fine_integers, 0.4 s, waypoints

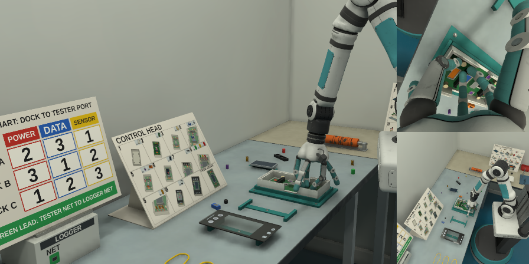R 372 -131 50, 11 11 -99, 84 -54 3, 19, tips 0 -17 147, 108 -35 133, 10 14 147, -11 15 148, -108 -35 133. Base. Camera 214 1349 616, 34 -91 -25, -94 -34 -3
37201,-13122,5032,-27041,-14833,-2321,1905,0,-1671,14731,10796,-3519,13291,985,1413,14710,-1088,1514,14757,-10754,-3520,13297,0,0,0

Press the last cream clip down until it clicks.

37277,-12827,5110,-27165,-14709,-1196,424,0,-853,14667,11317,-3669,12948,597,758,14708,-578,847,14707,-11276,-3670,12954,-5,2,0
